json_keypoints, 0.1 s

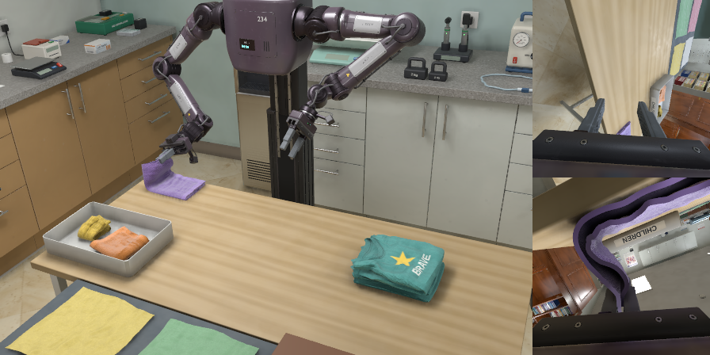R 475 -219 91, 100 1 -10, 2 96 29, 5. L 360 229 159, 72 -19 -67, 64 -18 74, 50. Base. Camera 1886 1013 985, -76 -44 -47, -47 88 -5
{"right": {"points": [355.3, -220.8, 102.2, 474.5, -231.7, 86.9, 474.9, -207.3, 94.2]}, "left": {"points": [273.4, 252.1, 238.6, 382.1, 222.6, 184.5, 337.2, 234.9, 132.5]}, "base": [0.0, 0.0, 0.000]}

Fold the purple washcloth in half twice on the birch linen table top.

{"right": {"points": [355.8, -209.0, 104.9, 475.1, -220.9, 91.3, 475.3, -195.9, 94.6]}, "left": {"points": [273.6, 251.8, 238.8, 382.3, 222.3, 184.7, 337.4, 234.6, 132.7]}, "base": [0.0, 0.2, 0.001]}
